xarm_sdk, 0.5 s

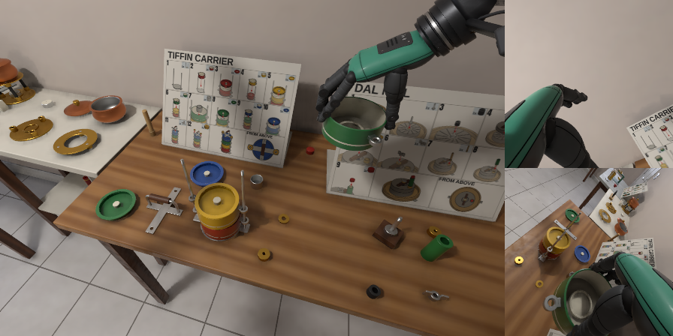R 459 -176 305, 6 -1 -100, 24 97 0, 96, tips 15 -8 124, 21 103 125, 4 102 126, -13 99 122, -28 98 106. L 579 297 526, 56 -10 -82, -81 15 -57, 96, tips 15 19 119, 21 -109 123, 4 -113 122, -12 -113 118, -28 -111 97. Base. Head 0 42. Camera 114 1 541, 69 0 -72, 0 -100 0
right.set_servo_cartesian([459.4, -176.2, 305.2, 180.0, 3.7, 165.9])
right.set_gripper_position(849)
right.move_thumb(14.6, -8.5, 124.1)
right.move_index(20.7, 103.2, 125.1)
right.move_middle(3.9, 101.8, 126.0)
right.move_ring(-12.6, 99.2, 121.9)
right.move_little(-28.2, 98.4, 105.5)
left.set_servo_cartesian([578.5, 296.6, 525.5, -145.2, 0.3, -100.1])
left.set_gripper_position(850)
left.move_thumb(14.6, 18.9, 119.2)
left.move_index(20.6, -109.0, 122.8)
left.move_middle(3.7, -113.3, 121.8)
left.move_ring(-12.5, -113.5, 117.6)
left.move_little(-28.1, -111.4, 97.1)
base.move(0.0, 0.0, 0.0)
head.move(0.0, 42.1)

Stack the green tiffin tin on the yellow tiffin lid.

right.set_servo_cartesian([453.5, -132.1, 302.3, 179.9, 3.7, 175.4])
right.set_gripper_position(718)
right.move_thumb(13.7, 9.4, 127.4)
right.move_index(19.3, 97.2, 127.1)
right.move_middle(4.7, 95.4, 126.2)
right.move_ring(-12.4, 95.2, 122.4)
right.move_little(-28.1, 98.8, 105.6)
left.set_servo_cartesian([576.9, 295.9, 526.6, -145.1, 0.3, -100.1])
left.move_thumb(14.7, 19.0, 119.1)
left.move_index(21.0, -112.6, 120.6)
left.move_middle(3.8, -113.5, 121.7)
left.move_little(-28.1, -111.6, 97.0)
base.move(-0.1, 0.0, 0.0)
